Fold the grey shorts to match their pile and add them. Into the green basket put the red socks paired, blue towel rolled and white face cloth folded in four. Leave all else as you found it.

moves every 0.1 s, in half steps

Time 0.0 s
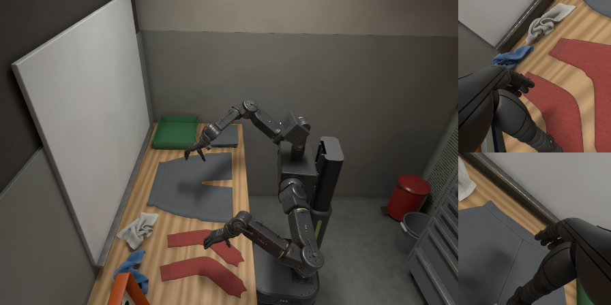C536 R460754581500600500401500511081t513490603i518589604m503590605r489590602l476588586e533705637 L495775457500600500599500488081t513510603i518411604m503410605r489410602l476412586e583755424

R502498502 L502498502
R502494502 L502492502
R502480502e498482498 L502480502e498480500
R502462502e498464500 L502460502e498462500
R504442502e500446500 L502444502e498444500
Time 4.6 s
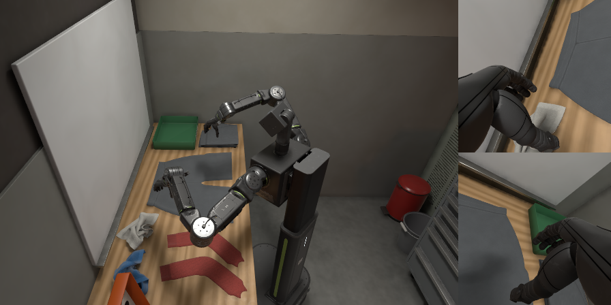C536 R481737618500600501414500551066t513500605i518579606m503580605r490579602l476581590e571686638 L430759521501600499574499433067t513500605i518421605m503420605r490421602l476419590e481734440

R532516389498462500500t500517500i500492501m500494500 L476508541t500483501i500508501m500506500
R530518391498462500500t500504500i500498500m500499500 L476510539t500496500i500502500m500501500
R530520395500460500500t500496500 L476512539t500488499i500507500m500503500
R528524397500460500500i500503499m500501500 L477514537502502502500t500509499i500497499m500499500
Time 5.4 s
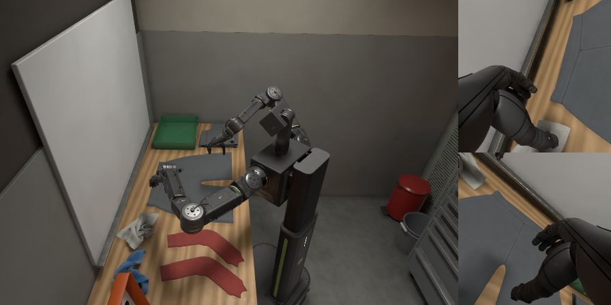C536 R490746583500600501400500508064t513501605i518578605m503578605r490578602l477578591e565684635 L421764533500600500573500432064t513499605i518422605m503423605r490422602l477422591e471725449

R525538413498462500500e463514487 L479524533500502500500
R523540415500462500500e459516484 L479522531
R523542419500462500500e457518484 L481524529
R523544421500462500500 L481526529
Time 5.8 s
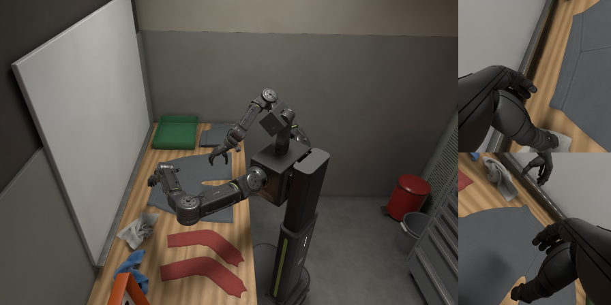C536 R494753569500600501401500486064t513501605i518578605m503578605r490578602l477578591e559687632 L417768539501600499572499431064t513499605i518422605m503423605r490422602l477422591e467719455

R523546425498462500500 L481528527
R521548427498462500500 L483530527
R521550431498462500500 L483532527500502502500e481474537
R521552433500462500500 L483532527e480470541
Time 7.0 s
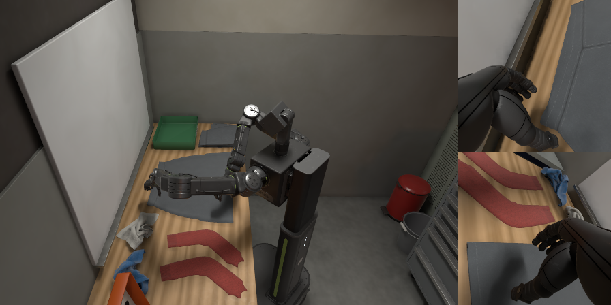C536 R502781537500600500431501428064t513501605i518578605m503578605r490578602l477578591e536706621 L407787551501600500571500430064t513499605i518422605m503423605r490422602l477422591e457708476

R516572457e472624495 L485550519e483494563
R513582463498490502500e482640493 L487560516e483502567
R513590467e492648492 L489566514e483512565
R511588472e504646490 L492566512e486520555
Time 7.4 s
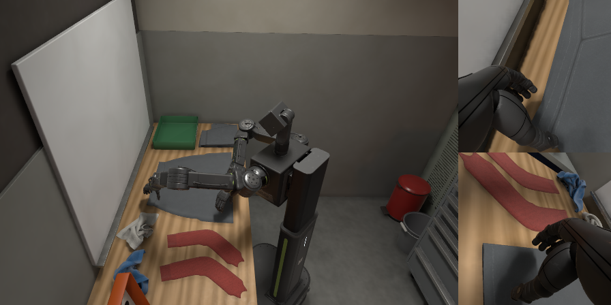C536 R504795531500600500436500423064t513501605i518578605m503578605r490578602l477578591e533728620 L404798554500600500571500430064t513499605i518422605m503423605r490422602l477422591e455708487

R511576478e512626490 L494556510e486524547
R509558484e516600491 L496544506e490520540
R506534490e514564495 L498524504
R504516496 L502510502
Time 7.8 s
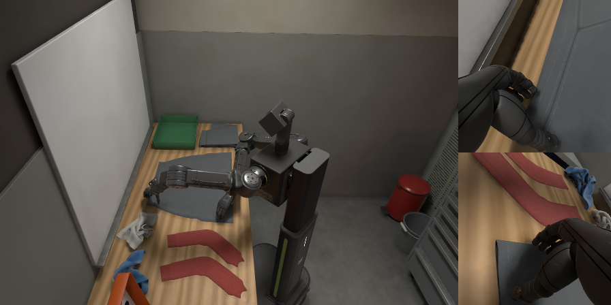C536 R504805528500600500436500423064t513501605i518578605m503578605r490578602l477578591e535747619 L403805555500600500571500430064t513499605i518422605m503423605r490422602l477422591e453711493

hold
hold
hold
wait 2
R504498500 L506496500
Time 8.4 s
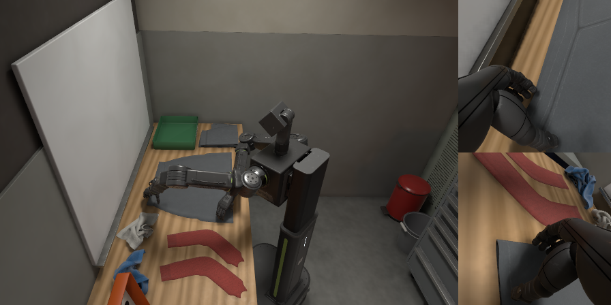C536 R505805528500600500436500423064t513501605i518578605m503578605r490578602l477578591e535748619 L403805555500600500571500430064t513499605i518422605m503423605r490422602l477422591e453711494

L508496500
R504498500
R504498500
hold
hold
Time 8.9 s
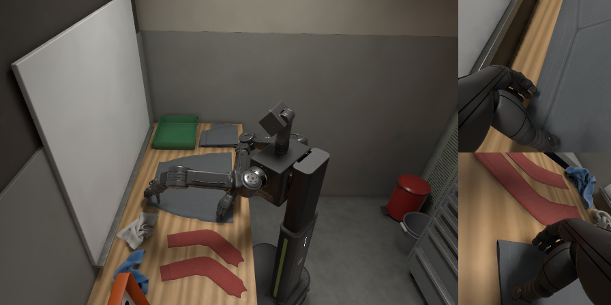C536 R505805528500600500436500423064t513501605i518578605m503578605r490578602l477578591e535748619 L404805555500600500571500430064t513499605i518422605m503423605r490422602l477422591e453711493

L506480496
L508460492
L513436486
L517422481
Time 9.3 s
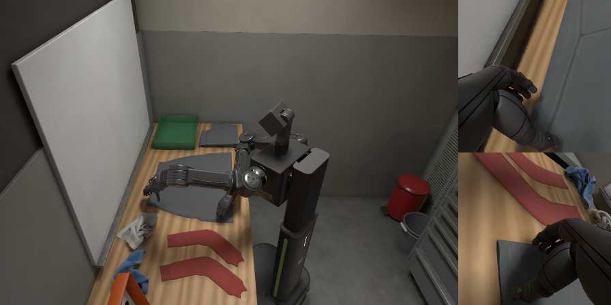C536 R505805528500600500436500423064t513501605i518578605m503578605r490578602l477578591e535748619 L404798554500600500571500430064t513499605i518422605m503423605r490422602l477422591e454707491

L521416475
L525418469
L528422461
L530426455
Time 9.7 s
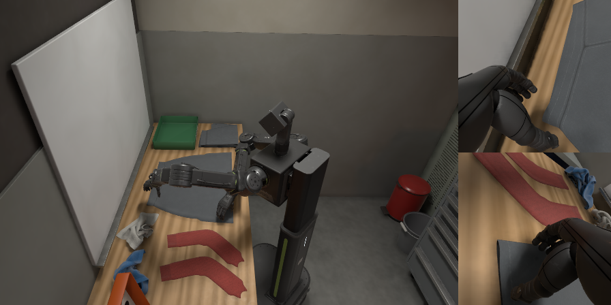C536 R505805528500600500436500423064t513501605i518578605m503578605r490578602l477578591e535748619 L408784548500600500571500430064t513499605i518422605m503423605r490422602l477422591e459699482

L532430447e537476423
L534434443
L536440439
L536448441
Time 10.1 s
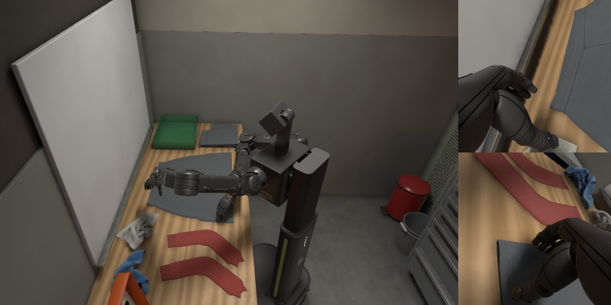C536 R505805528500600500436500423064t513501605i518578605m503578605r490578602l477578591e535748619 L413774538500600501571501430064t513499605i518422605m503423605r490422602l477422591e466696468

L532460449
L526472461
L517484477
hold
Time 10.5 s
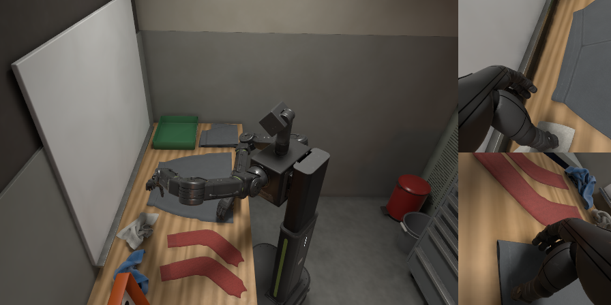C536 R505805528500600500436500423064t513501605i518578605m503578605r490578602l477578591e535748619 L416769532500600501571500430064t513499605i518422605m503423605r490422602l477422591e471697458

hold
hold
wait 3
L502496498
hold
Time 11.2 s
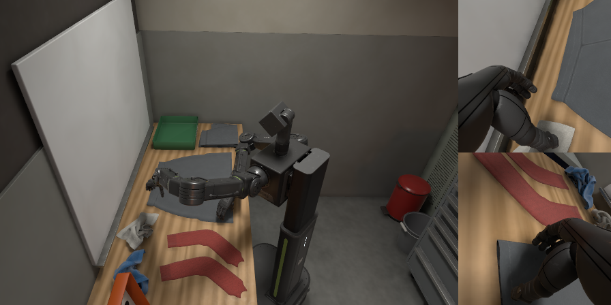C536 R505805528500600500436500423064t513501605i518578605m503578605r490578602l477578591e535748619 L416769532500600500571500430064t513499605i518422605m503423605r490422602l477422591e471697458

hold
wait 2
L502498496
L496498488500498502500
L491498478502494502500
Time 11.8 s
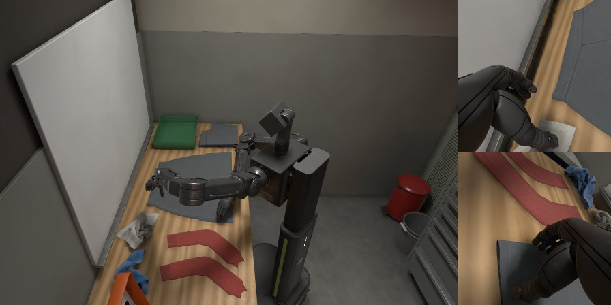C536 R505805528500600500436500423064t513501605i518578605m503578605r490578602l477578591e535748619 L416769531500600500571500430064t513499605i518422605m503423605r490422602l477422591e472697457

L485498463504488500500
L482502453506484500500e513524470
L480508445506482498500e515534463
L480514441508480496500e516546461
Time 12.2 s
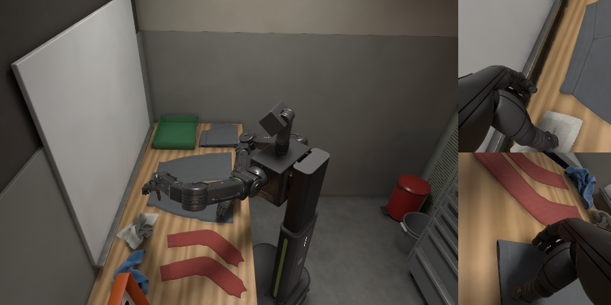C536 R505805528500600500436500423064t513501605i518578605m503578605r490578602l477578591e535748619 L413770524500600503577502436064t513499605i518422605m503423605r490422602l477422591e474701452

L482524443510480494500e516556459
L488532453512480492500e513564463
L491542468512482492500e507578468
L496550488510486490500e499582480
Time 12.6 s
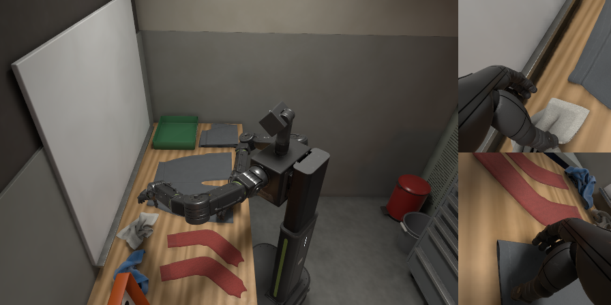C536 R505805528500600500436500423064t513501605i518578605m503578605r490578602l477578591e535748619 L410775516503599511584503445064t513499605i518422605m503423605r490422602l477422591e477710446

L500554510510492488500e488586494
L503556532508498488500e478580507
L506550554508504490500e469574523
L507542572504508492500e465568533
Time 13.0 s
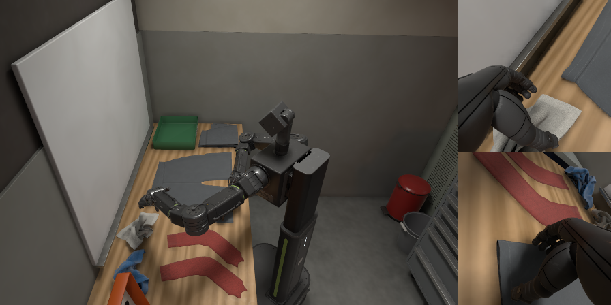C536 R505805528500600500436500423064t513501605i518578605m503578605r490578602l477578591e535748619 L410784520510598516585500448064t513499605i518422605m503423605r490422602l477422591e474724446

L509530584502512496500e458560544
L506518590498516498500e456550552
L504504592496518504500e454528558
L501492588492520508500e452500562
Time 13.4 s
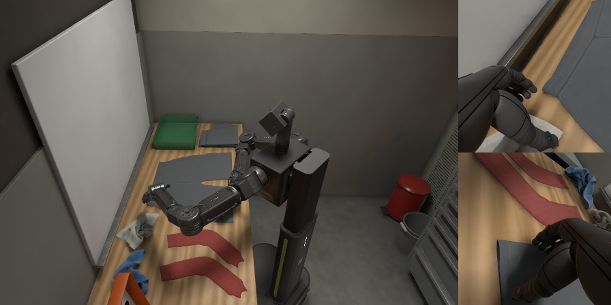C536 R505805528500600500436500423064t513501605i518578605m503578605r490578602l477578591e535748619 L411789534513598516581498441064t513499605i518422605m503423605r490422602l477422591e467733454

L497480580490518512500e453480564
L493472568487516514500e460468558
L490468556485514513500e468470553
L488468542485512513500e474472545
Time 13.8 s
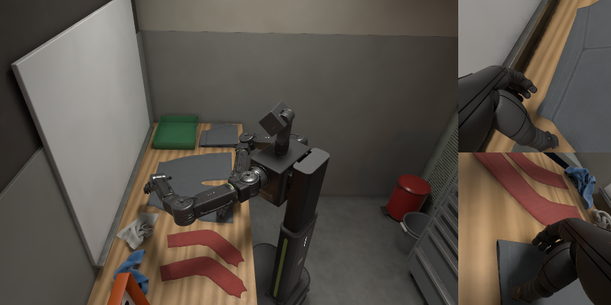C536 R505805528500600500436500423064t513501605i518578605m503578605r490578602l477578591e535748619 L409786547508599508574499433064t513499605i518422605m503423605r490422602l477422591e461729464

Re498498498 L489468532487508514500e481472537
L491472524492506512500e487472530
L493478516494504510500
L498484508
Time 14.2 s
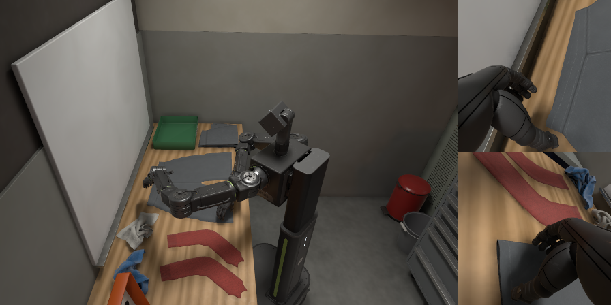C536 R505805528500600500436500423064t513501605i518578605m503578605r490578602l477578591e535748619 L407781551502600501571500430064t513499605i518422605m503423605r490422602l477422591e458724469

hold
L502496500
hold
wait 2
L500518504
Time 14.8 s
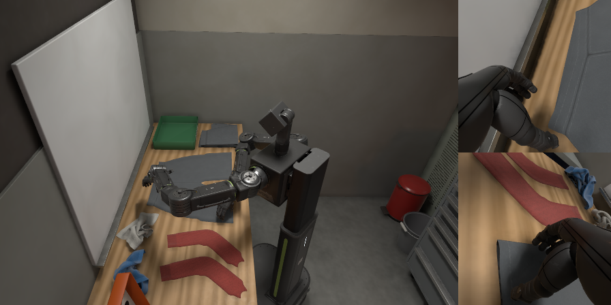C536 R505805528500600500436500423064t513501605i518578605m503578605r490578602l477578591e535748619 L406780551500600500571500430064t513499605i518422605m503423605r490422602l477422591e458724469

L498540506
L496568510498500502500
L493586514
L491592514
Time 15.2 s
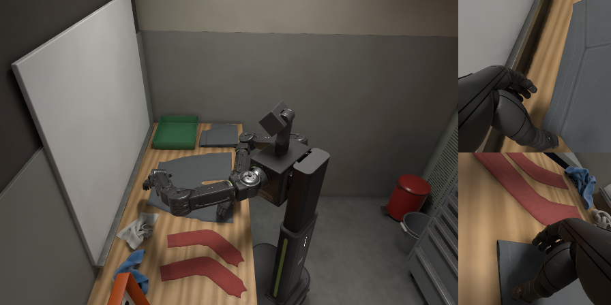C536 R505805528500600500436500423064t513501605i518578605m503578605r490578602l477578591e535748619 L405790553500600500571500430064t513499605i518422605m503423605r490422602l477422591e456726473

L491588514e486524539
L494572510
L498554508
L500530504
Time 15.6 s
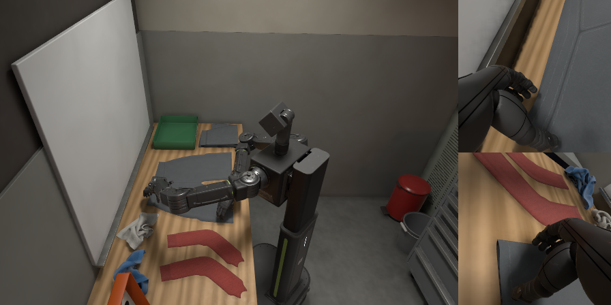C536 R505805528500600500436500423064t513501605i518578605m503578605r490578602l477578591e535748619 L403803555500600499571500430064t513499605i518422605m503423605r490422602l477422591e455730478

hold
hold
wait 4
L502498502
hold
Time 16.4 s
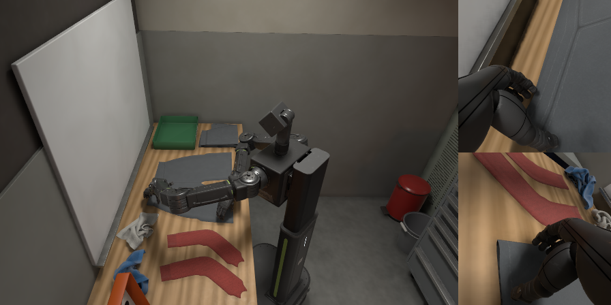C536 R505805528500600500436500423064t513501605i518578605m503578605r490578602l477578591e535748619 L403805555500600500571500430064t513499605i518422605m503423605r490422602l477422591e454731479

hold
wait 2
L504498500
R502502500 L504500500
R502504500 L504504500
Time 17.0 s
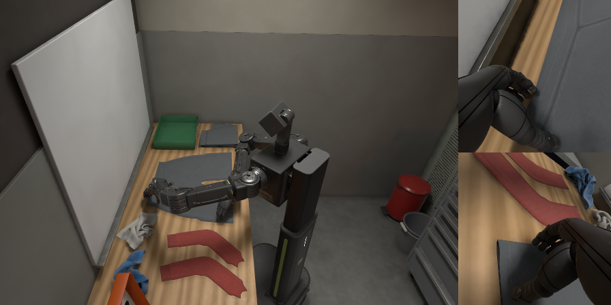C536 R505805528500600500436500423064t513501605i518578605m503578605r490578602l477578591e535748619 L403805555500600500571500430064t513499605i518422605m503423605r490422602l477422591e454731479

R504506500 L504506500
R504504500 L502506500
R504504500 L502506500
R502504500 L502506500
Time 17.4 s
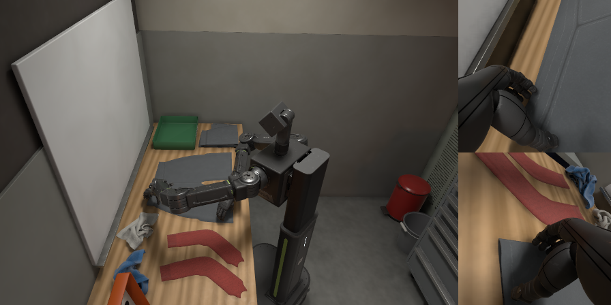C536 R505806528500600500436500423064t513501605i518578605m503578605r490578602l477578591e535749619 L403807555500600500571500430064t513499605i518422605m503423605r490422602l477422591e454732480

R502506500 L504506500
L504506498
R502502500
hold
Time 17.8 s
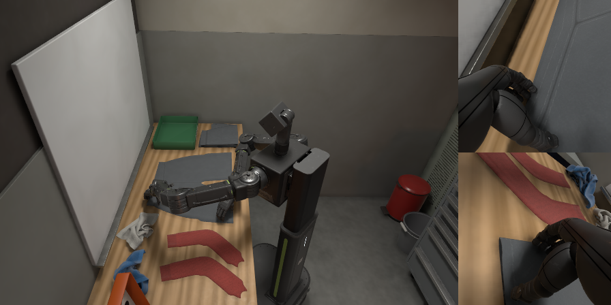C536 R505807528500600500436500423064t513501605i518578605m503578605r490578602l477578591e536749618 L403808555500600500571500430064t513499605i518422605m503422605r490422602l477422591e454732480

L502498500
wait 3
R504502500 L504500500
R504504500 L504504500
R502506500 L504506500
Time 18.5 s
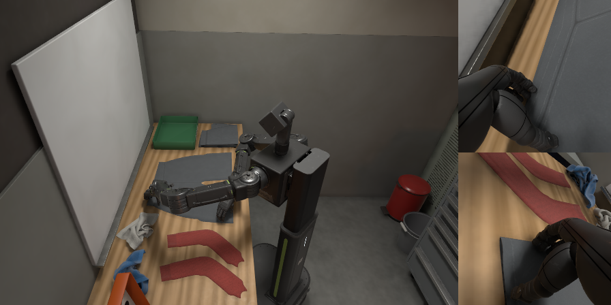C536 R505807528500600500436500423064t513501605i518578605m503578605r490578602l477578591e536750618 L403808555500600500571500430064t513499605i518422605m503422605r490422602l477422591e454732480

R502504500 L502506500
R502504500 L502506500
R502506500
hold
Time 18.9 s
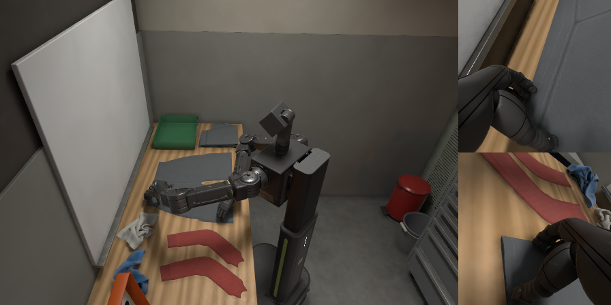C536 R505808528500600500436500423064t513501605i518578605m503578605r490578602l477578591e536750618 L403809555499600500571501430065t513499605i518422605m503423605r490422602l477422591e454733480

R502506500
R502506500 Lt500499500
hold
hold
Lm500499501
R502504502 Li500500501
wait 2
Rt501500499
Lt500499500
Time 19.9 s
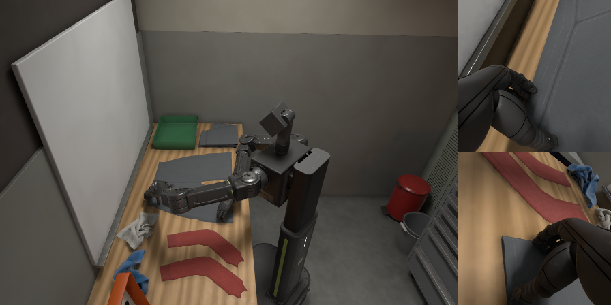C536 R505809528500600500436500423064t512501604i518578605m503578605r490578602l477578591e536750618 L403809555499600500571501430064t513499604i517423606m503423605r490422602l477422591e454733480

Li500499499
Lm500498500
hold
Rt500507500i500494500m500495500r500495500l500495501 Lt500494500i500503500m500505500r500505500l500505501
Rt500507501 Li500506500
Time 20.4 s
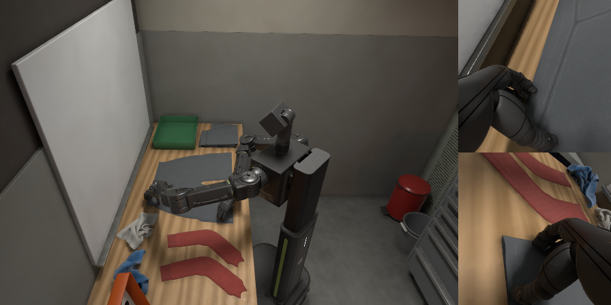C536 R505809528499600499436499423060t512503604i518575605m503577605r490575602l477574592e536751618 L403809555499600500571501430062t513498604i517423605m503424605r490424602l477426592e454733480

Rt500507501i500494500r500495500l500495501 Lt500494500r500505500l500505501
Rt500507500i500494500m500495500r500495500l500498499 L504506498t500494500i500506500m500505500r500505500l500502499
R502506500t500506500i500494500m500495500r500495500 Lt500494500i500506500m500505500r500505500
Rt500506500i500495500m500495500r500495500 Li500506500m500505500r500505500
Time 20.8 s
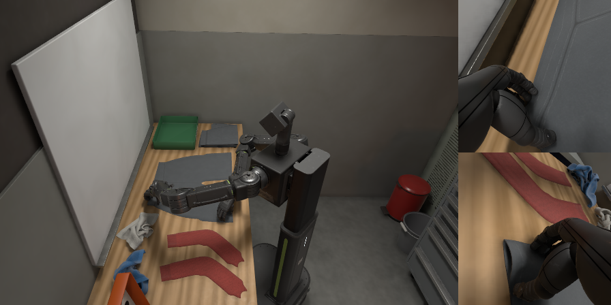C536 R505809528500600500436500423052t512506604i518568605m503572605r490569602l477570592e536750618 L403809555499600500571501430053t513494604i518428605m503428605r490431602l477430592e454733480

R502504500t501506500i500495500m500495500r500495500l500498499 Lt500494500i500506500m500505500r500505500l500502499
Ri500495500m500495500r500495500l500495500 Li500506500m500505500r500505500l500505500
Ri500495500r500495500l500494500 Lt500494500i500506500r500505500l500506500
Rt501507500i500495500m500495500r500495500l500494500 Lm500504500r500505500l500506500
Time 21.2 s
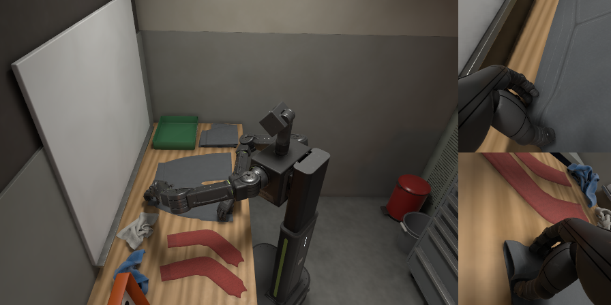C536 R505809528500600500436500423045t512508604i517563605m503568605r490563602l477565592e536750618 L403809555499600500571501430047t513491604i518431605m503432605r490437602l477435592e454733480

Ri500495500r500495500l500495500 Lt500495500i500505500m500504500r500505500l500505500
Ri500495500m500496501r500495500l500495500 Lt500495500i500505500m500504500r500505500l500505500
Rt501506501i500495500m500496501r500495500l500495500 Lt500495500i500505500m500504500r500505500l500505500
Rt501506500i500495500m501495500r500495500l500495500 Lt500494500i500505500m500504501r500505500l500505500
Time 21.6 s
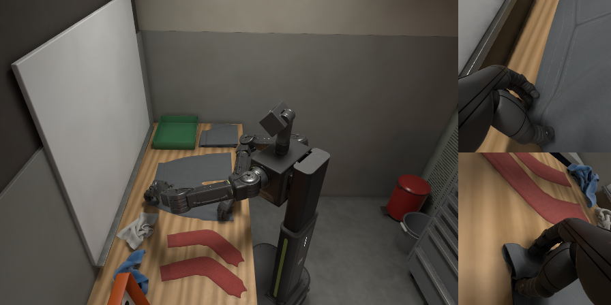C536 R505809528500600500436499423038t512511604i517558605m503564605r490557602l477558592e536750618 L403809555499600500571501430042t513489604i518434605m503436605r490443602l477442592e454733480

Rt501506500i500494500m501495500r500495500l500495500 L502504498i500505500m500504501r500505500l500505500
Rt501506500i500494500m500495500r500495500l500495500 L502506498t500494500m500504500r500505500l500505500
R502504500t501506500i500494500m500495500r500494500l500495500 Lt500494500i500505500m500505500r500505500l500505500
Rt501506500i500494500m500495500r500494500l500495500 Lt500494500i500505500m500505500r500506500l500505500
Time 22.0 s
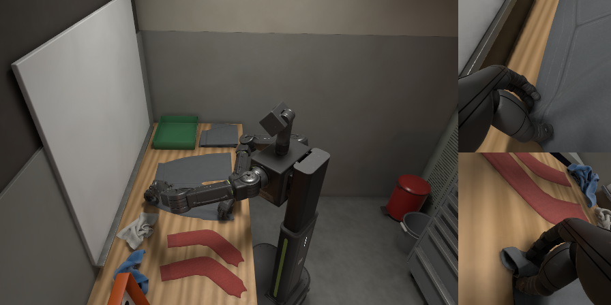C536 R505809528500600500436500423029t512514605i517552606m503559605r490550603l477552592e536750618 L403809555499600500571501430034t513486605i518438605m504440605r490449602l477448592e454733480

R502504500t501507500i500493500m500495500r500494500l500495500 Lt500493500r500506500l500505500
Rt501507500i500493499m500495500r500494500l500495500 Lt500493500i500505500m500505500r500506500l500505500
Rt500508500i500492499m500495500r500494499l500495500 L502506498t499492499i500505500m500505500r500506500l500505500
Rt500508500i500493499m500495500r500494499l500495500 Lt499496499i500505500m500505500r500506499l500505500
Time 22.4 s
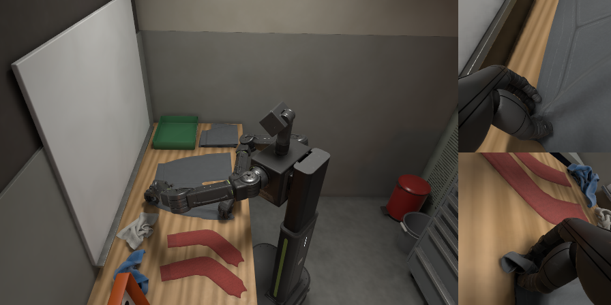C536 R505809528500600500436500423019t512518605i517544606m503554606r489543602l477546592e536750618 L403809555499600500571500430026t513482605i517443605m504445605r489456603l476454592e454733480

Rt501509500i500494499m500494500r500494499l500495500 Li500505500m500505500r500506499l500505500
R502504500500500500500t501509499i500495498m500494499l500495500 Li500505500m500505500r500505500l500505500
Rt501505499m500494499r500497500 Li500506500m500505500r500503500
R502504500m500494499 Li500506500m500505500
